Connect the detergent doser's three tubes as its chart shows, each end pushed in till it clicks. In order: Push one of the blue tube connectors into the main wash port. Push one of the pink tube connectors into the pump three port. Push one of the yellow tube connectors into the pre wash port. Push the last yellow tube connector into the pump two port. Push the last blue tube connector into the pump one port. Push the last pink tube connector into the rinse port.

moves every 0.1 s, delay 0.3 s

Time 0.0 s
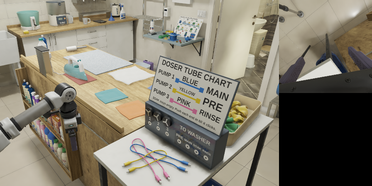C527 R427662453500600500465500594110e371628386

hold
R501500500
R506500499500502498500
R514501498500505495500e501502501
R525502497500509491500e502502502
R535501495500512487500e503504503
R545499492499514483500e504504503
R554497489500517478500e504507504
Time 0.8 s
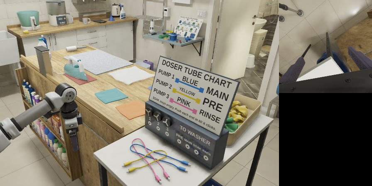C527 R431662453504600500469502595110e371629387

R563492485500519475500
R570484480501520471500
R574479475501520467500e505508505
R576468472502520463500e503498503
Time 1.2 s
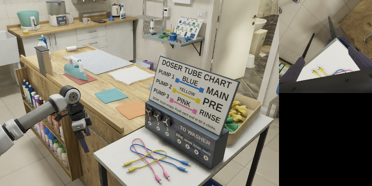C527 R450661449529596496491507599110e373632389

R575457469502518461500
R573447468501515458500e510513507
R568438470500511456500e509507506
R558431474499507456500e508507505
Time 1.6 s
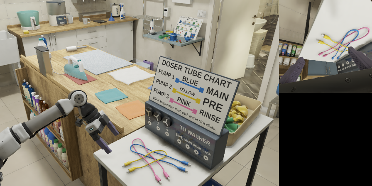C527 R480651439566574485521501598110e377636391

R548427479497502456500e511518506
R539426488495497457500e512518506
R530429498492491461500e513518506
R523438509489487466500e514518506
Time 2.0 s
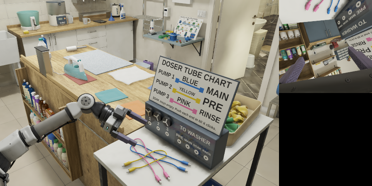C527 R506626428593526474531484594110e381640394

R517451519486484472500e515518506
R514467526483481479500e515519505
R513485530480480486500e514519504
R513501530479480494500
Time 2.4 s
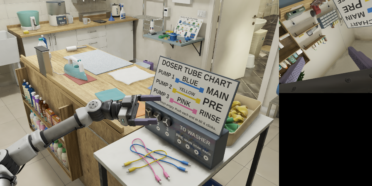C527 R518600429596475487509484598110e387645397

R509514531481480503500e509513502
R498516530484480509500e501504500
R487519527487481515500e492498497
R482522521489484519500e489495496
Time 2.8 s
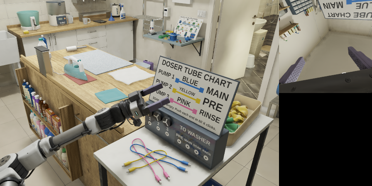C527 R523595440590461521481510598110e392652398

R482528513491488521500e489492496
R483532504492492523500e489491496
R483534497492495524500e489492496
R487537488492499525500e493490498
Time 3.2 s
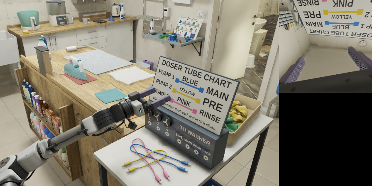C527 R518603450587486548455520587110e389650397

R498549480492503527500e497484501
R512559474493507528500e504476505
R519561474493508525500e508471507
R518554477494507520500e510473507
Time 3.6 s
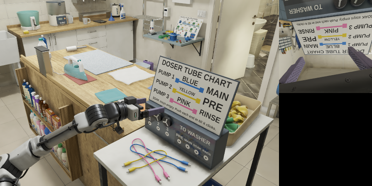C527 R513618448583520552446512583110e385646396

R511546482495505517500e509479506
R506536486496504514500e508484505
R503527490497503511500
R502517494498502507500e504489502
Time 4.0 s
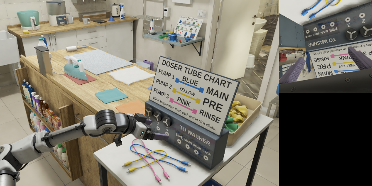C527 R519641438577550541452503587110e389636399

R500511497
R500503499
hold
hold
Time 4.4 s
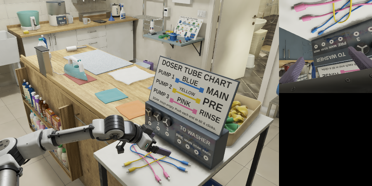C527 R521651434570561536455500589110e391633400

R508506502499507503489
R517512505498514506468
R528520508497522510500
R533524510497527513460
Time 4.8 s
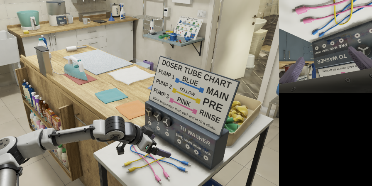C527 R521652434571562534457500590110e392633400

R536526511498530514460
R536526512499530514460
R534525512501530513467
R532524512502528512473
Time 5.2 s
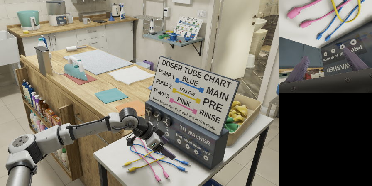C527 R534661438566575506491500600072e410635406

R525519510503522510500e560495498
R517513507503515507500e543493496
R508506505503508503500
hold
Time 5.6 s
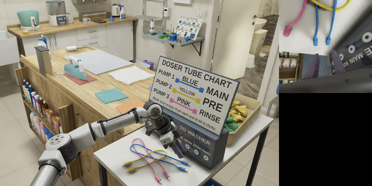C527 R546671442551585484529501596030e438635408

hold
hold
R500512501500499501500
R500524501
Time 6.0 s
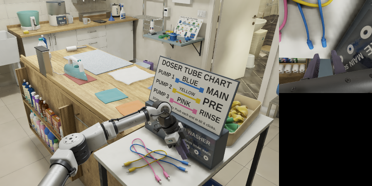C527 R548672443547587482536500593030e444634407

R500529501499499500500
R500523500
R500513500
hold
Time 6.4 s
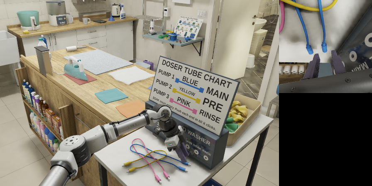C527 R549680443546587482535500594030e444638407

hold
R500500500500500500470
hold
hold
hold
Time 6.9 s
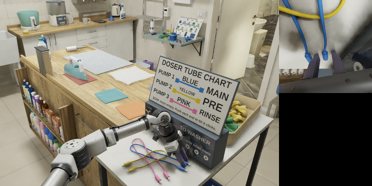C527 R548683443547587482535500594030e443640407

hold
hold
hold
hold
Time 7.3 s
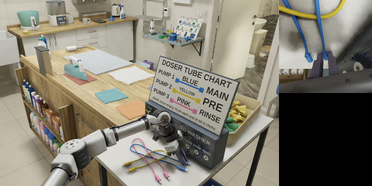C527 R549683443547587482535500594013e444640407

R500488500e500489501
R499475500500498500500
R497464500501492500500
R495463500500484500500
R492473501500474500500
R490485501500467501500e470480501
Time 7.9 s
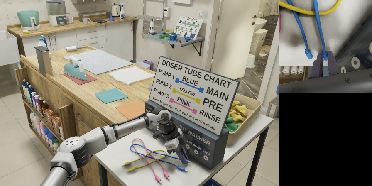C527 R548677443547587483533500594013e442635407

R489495500500464500500e471478500
R488497501500464500500
R487499501499464500500
R488499502499464501500
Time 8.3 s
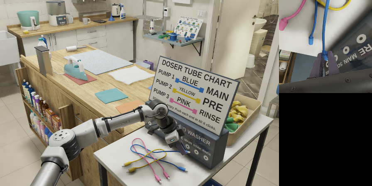C527 R545667444550587503496499600013e431627408

R494505505500468501500e503481497
R501511510500474500500
R507515512500484500500
R509515511
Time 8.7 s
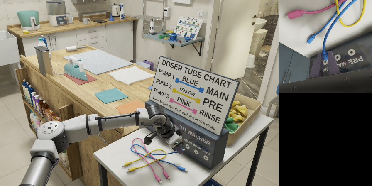C527 R540666444542587526448500586013e428619407

R507509506
R503503502
hold
hold
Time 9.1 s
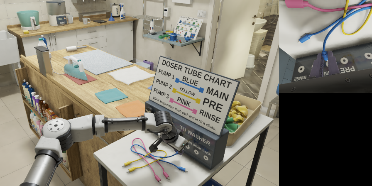C527 R543672449536587533433499574013e433620407

hold
R501500501
R502500502
R503499503
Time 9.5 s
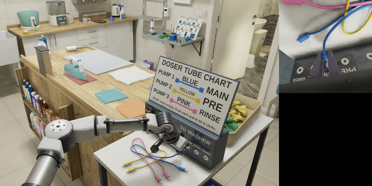C527 R543672449537587534433499574013e433620407

R504499504500499500500
R504499504
R504500504
R504500504
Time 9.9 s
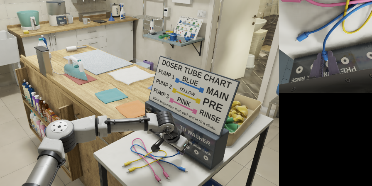C527 R544672450536587534433500574013e435621407

R504499504
R504499504
R504499504
R504500504
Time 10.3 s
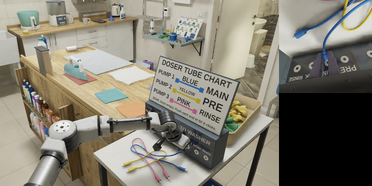C527 R546672452536587534433499574013e437621407

R504500504
R505500504
R505499504
R504500503
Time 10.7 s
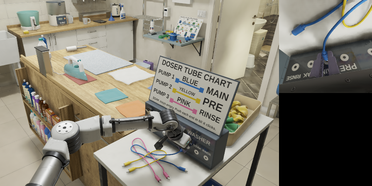C527 R547672453536587534433499574013e439622407

R504500504
R505500504
R505500505
R506500505e506499499
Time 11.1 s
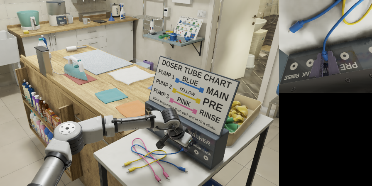C527 R549672454536587533433499574013e441622407

R506500506e506498499
R506500505
R506500505
R501501501500500500500
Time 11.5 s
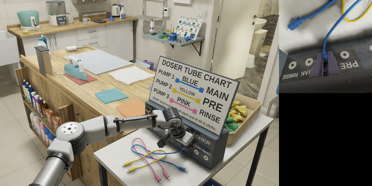C527 R550672455535588533433499574013e443622406

R501501501501500499500
hold
hold
hold
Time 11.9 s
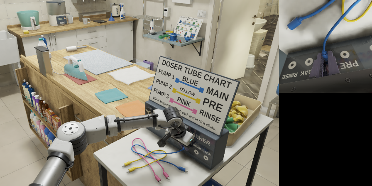C527 R550672455535588533433499574013e443622406

hold
R500500500500500500500
hold
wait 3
R500501500500500500517
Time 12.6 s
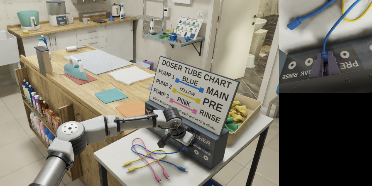C527 R550672455536587533433499574013e443622406

hold
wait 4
R498495498
R493486494500500499500
R488478489501502499500
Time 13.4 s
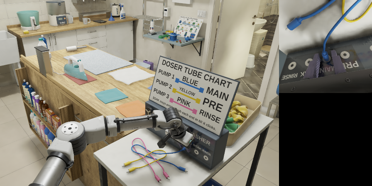C527 R550672455535587533433499574030e443622406

R483474485501505499500
R481477482500513500500e470489500
R480485479499525500500
R481494478499534500500
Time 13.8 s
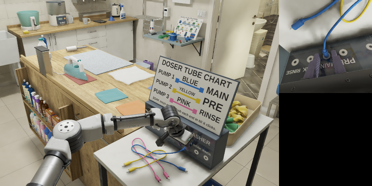C527 R547666452537587533434499575030e437619407

R482500478499538499500
R483502479500539499500e479522502
R482504479500539499500e484520501
R482506480500539500500e492520501
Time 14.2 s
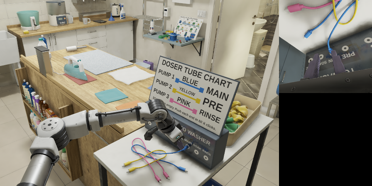C527 R539661444546587518464500593030e424622407

R481508480499539500500e497521501
R481509480499539500500e502518501
R479509480499539500500e504516502
R479510480500539500500e508514501
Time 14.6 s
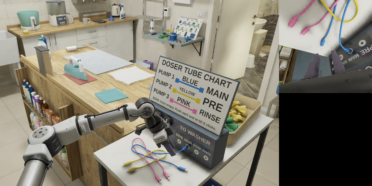C527 R532662436550586492517500598030e420630408

R479512481500538500500e510512501
R481512484500534500500e510506501
R485510487499527500500
R490507492500517500500
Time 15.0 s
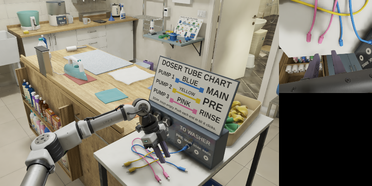C527 R524666427538586467566500575030e422636408

R495503496500508500500
hold
hold
hold
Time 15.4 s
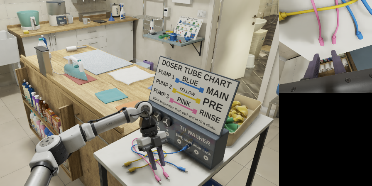C527 R518670423526586456587500550030e424638408

R500509498500500501500
R499519496501500501500
R499526496
R499525498501500500500e495510499
R500521498
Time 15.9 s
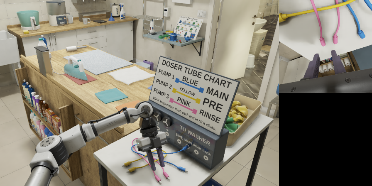C527 R518672422524586455587501549030e424640408

R500515499
R500509500
hold
hold
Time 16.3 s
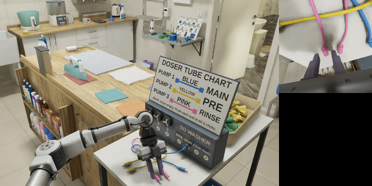C527 R518681421524587456587500549030e422644408

R500499500500500500470
hold
hold
hold
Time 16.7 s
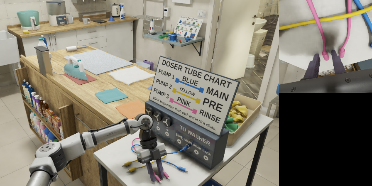C527 R518683421524587456587500549030e422644407

hold
hold
hold
hold
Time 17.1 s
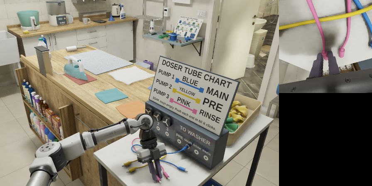C527 R518683421524587456587500549013e422644407

R500488500
R500475501500499500500
R501463505500494500500e501481502
R502461511500488500500e497478501
R503467521500477500500e490479500
R504475529500469500500
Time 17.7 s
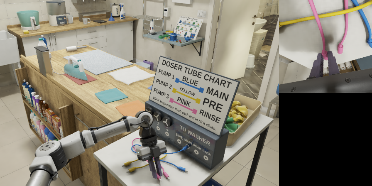C527 R518677421525587457587500550013e422640408

R504484533500464500500
R504488534500463500500e485490498
R503492534500463500500e484489497
R502495535500463500500e486488497
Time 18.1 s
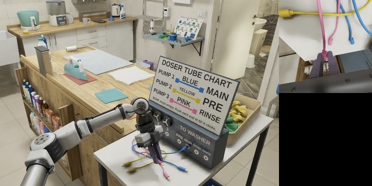C527 R519664430537587467565501576013e418633408

R502498535501463499500e490488498
R502500535501463500500e494487498
R501503535500463500500e499487499
R501505535500463500500
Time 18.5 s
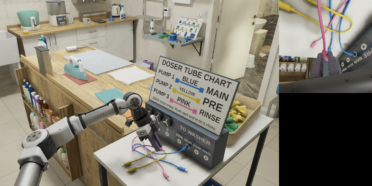C527 R520661444549587490518501598013e413629407

R500508535500463500500
R500510535500464500500
R504513533501470500500e518493502
R509517530501478500500e522497502
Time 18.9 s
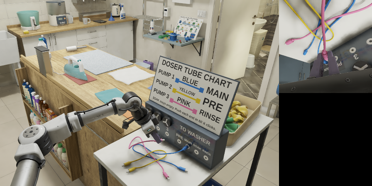C527 R520662459547587516467501595013e414624406

R512518522500488500500
R512516514500495500500
R507510507
R503504502
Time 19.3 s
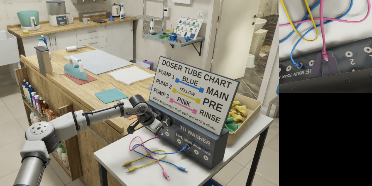C527 R522668472538587532435500576013e422623407

hold
hold
hold
hold
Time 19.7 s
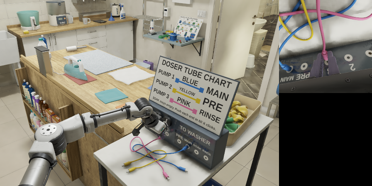C527 R525671474537587533433500574013e425625408

R502500502
R503501503
R504501504
R504501504
R504500504
R504500504
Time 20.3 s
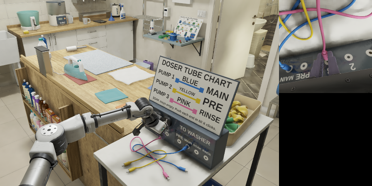C527 R525672475537587533433500575013e426625408

R505500504
R505500504
R505500504
R505500504
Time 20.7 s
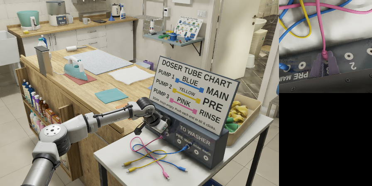C527 R527672476537587533433500575013e429626408

R505500504
R505500505
R506500505
R506500505
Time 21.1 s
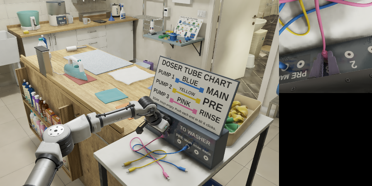C527 R528672478537587533433500574013e432626408

R506500505
R507500506
R501501501500500500500
R501501501502500499500
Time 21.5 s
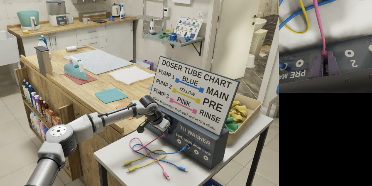C527 R529672478536587532433500574013e434626408

hold
R501501501501500499500
hold
hold
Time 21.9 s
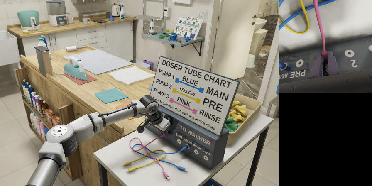C527 R529672478536587533433500574013e433626408

R500500500500500500500
hold
hold
hold
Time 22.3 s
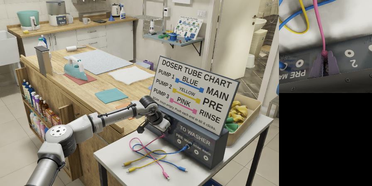C527 R529672478537587533433500574013e433626408

R500500500500500500517
hold
hold
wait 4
R501500500501500499500e499509501
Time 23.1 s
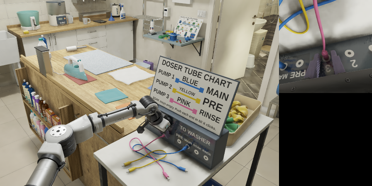C527 R529672478537587533433500574030e433626408

R501499500e499524501
R500499501
hold
R500498501
R500498501
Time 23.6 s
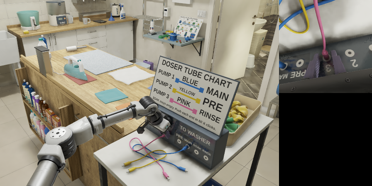C527 R529672478537587533433500575030e433632408

R500498501501500499500
R500499501
R500499501
R499499501
